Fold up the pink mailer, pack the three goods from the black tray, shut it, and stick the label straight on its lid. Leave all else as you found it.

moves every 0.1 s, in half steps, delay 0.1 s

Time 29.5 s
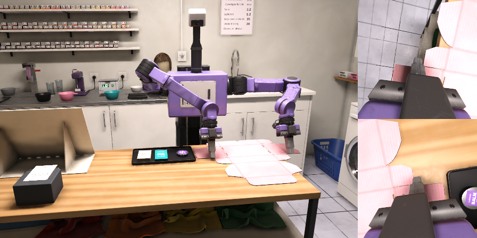C517 R535630535505591458401500489000e463538577 L626631544505591459401500489000e659569640

R490506602520500502500e490480510 L490500602520500502500
R491506596518500501500e492482509 L490500598519500504500
R492504569513500501500e494488506 L493500572
R495504536
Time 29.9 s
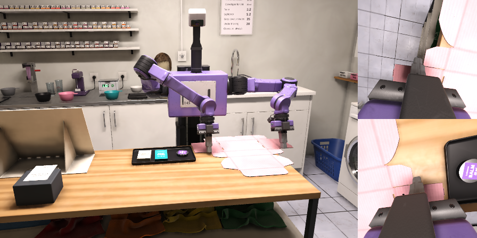C517 R534630551504594467401500489000e461534579 L624631561503594467401500489000e660572652

L499502513504500500500
hold
hold
hold
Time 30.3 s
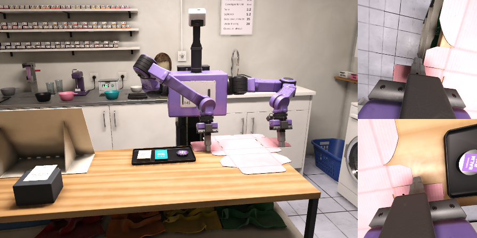C517 R533630554504595469401501489000e461533579 L624631564503595470401500489000e659572655

R501458491 L500456493
R502422485e479472520 L501420487
R503418483 L502418485
L500450493
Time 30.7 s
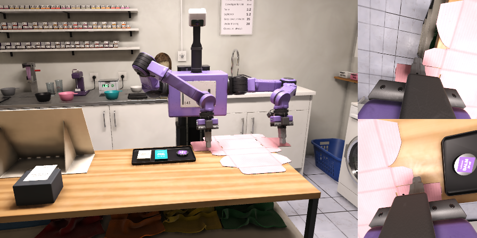C517 R533623553504595469401500489000e459531581 L624624562503595470401500489000e660572655

hold
hold
hold
hold
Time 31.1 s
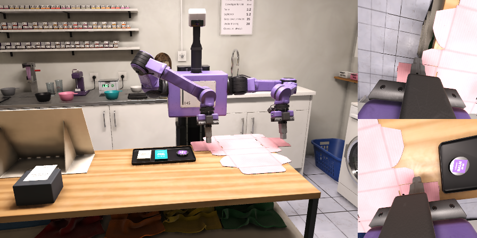C517 R533620552504595469401500489000e457529582 L624620562503595470401500489000e660571653

R499494502 L500496500
R500482500e501482498 L500482500e500482500
R500462500e501464498 L500464500e500462500
R500446500e501448498 L500448500e500444500
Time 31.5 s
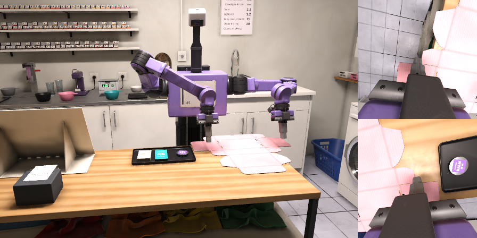C517 R533618552504595469401500489000e457529582 L624618562503595470401500489000e660571653

R499442502e502442501 L499442502e500440500
R499448502e503446499 L499446502e500444500
R500462500e503460499 L500460500e500458500
hold
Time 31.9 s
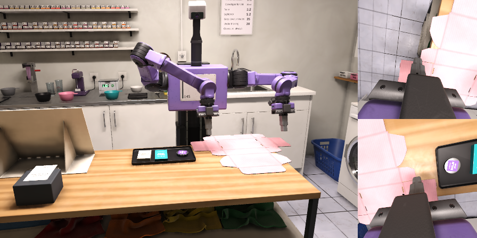C517 R533609552504595469401500489000e457520582 L624609562503595470401500489000e660562653

L500494500
hold
hold
hold
B497500503
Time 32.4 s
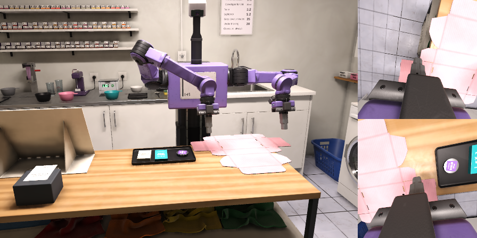C517 R533607552504595469401500489000e458517582 L624608562503595470401500489000e660559654

B486500512
B470499526
L502496508 B454498540
R504492514 B446498547
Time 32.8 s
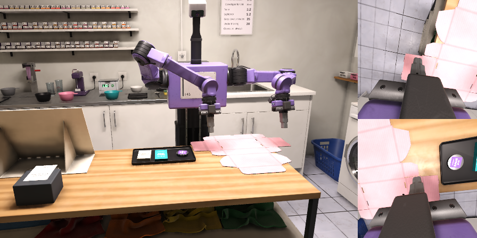C517 R538608559505595470401501484000e460517585 L628608573505596471401500485000e660559663

B444498547
L499498502 B450498543
B462499534
R498504492 B479499518
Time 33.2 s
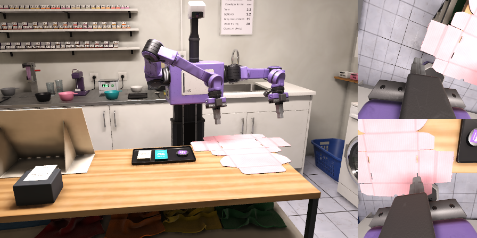C517 R549607585509595470404500472000e468517599 L636607611508595470404500472000e656559703

R498504492 L499504490
hold
hold
hold
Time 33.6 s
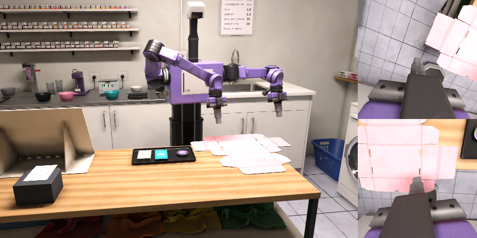C517 R550608588510595470405500470000e470517603 L637608615509595471405500470000e654559712

hold
hold
hold
hold
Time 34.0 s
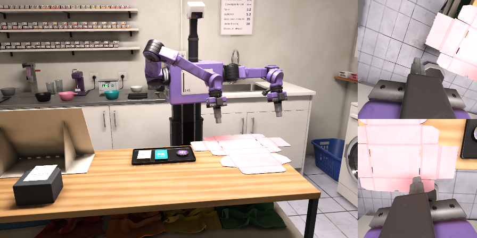C517 R550607588510595470405500470000e470517603 L637607615509595471405500470000e654559712

R492502449503504471540 L448510475496540486500
R485502402504506445540e375562470 L394518451493582473500
R475502359506508421540e327598468 L348526431491616460500
R468502343510508414540e329618481 L331528421488624452500
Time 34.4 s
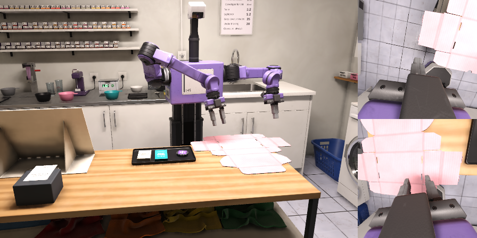C517 R550607580525593471405517472054e462520600 L628609611509594466400508495000e655558708

R467500340510508414535e351630495 L330528426486622448500
R470496347511506416500e380634505 L339528435484618447500
R472494360510506423500e413642508 L352524445482610446500
R471494366509506427500 L359522452481600445500
